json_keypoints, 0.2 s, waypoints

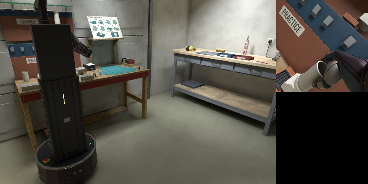R 656 -276 930, 36 6 -93, 90 26 36, 44, tips 12 7 105, 20 64 105, 5 64 105, -8 36 47, -18 35 43. Base. Camera -1460 290 1301, 75 -56 -36, -60 -80 1
{"arm": {"points": [612.4, -282.8, 1041.4, 626.7, -284.4, 918.0, 684.5, -267.8, 941.3], "thumb": [12.2, 7.2, 104.6], "index": [20.1, 64.1, 105.4], "middle": [4.8, 64.5, 105.1], "ring": [-8.2, 35.9, 47.2], "little": [-18.3, 34.7, 43.0]}, "base": [0.0, 0.0, 0.000]}

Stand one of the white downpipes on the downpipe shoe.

{"arm": {"points": [631.9, -282.5, 1040.0, 641.8, -281.8, 917.9, 687.7, -269.1, 931.7], "thumb": [13.7, 27.2, 102.5], "index": [18.9, 54.4, 104.4], "middle": [4.5, 55.5, 103.0], "ring": [-8.2, 36.0, 46.9], "little": [-18.0, 34.7, 43.0]}, "base": [-0.1, -0.1, 0.000]}
